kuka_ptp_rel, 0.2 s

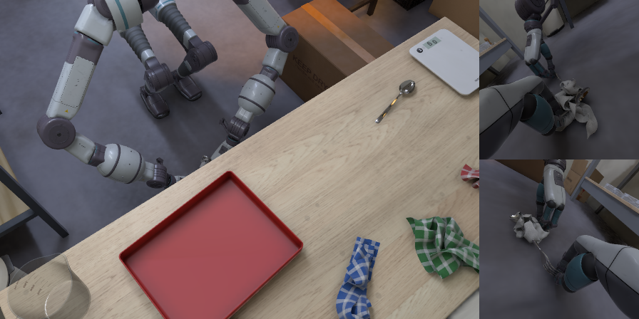R joints 83 54 -95 91 49 -9 -2, 578 -228 22, 0 1 -100, 54 84 1, 0, tips 21 55 151, 28 70 155, 7 62 151. L joints 74 33 -82 92 39 -30 -9, 544 -33 23, 0 0 -100, -30 95 -1, 0, tips 21 -52 151, 26 -69 154, 5 -69 154. Torso joints 18. Base. Camera 1401 -523 1790, -41 29 -87, 58 82 0

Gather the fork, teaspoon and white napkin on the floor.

; hold
